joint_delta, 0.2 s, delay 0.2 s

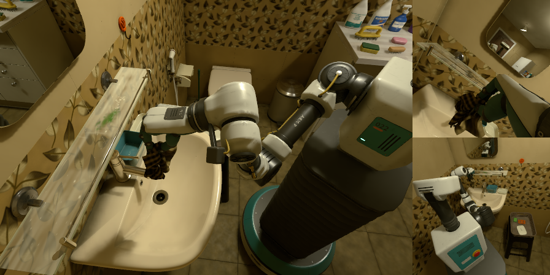R joints 62 4 98 -41 -102 21, 564 -380 1165, 25 -32 -91, 56 -72 40, 0, tips 16 34 123, 24 46 124, 6 44 124, -10 43 56, -22 42 51. Torso joints 289. Base. Camera 698 -92 1566, -47 -43 -77, -70 72 3

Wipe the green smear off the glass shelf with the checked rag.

R673545354544476472500t504534483i493484492m498487491r500500501l501500500 B500500500
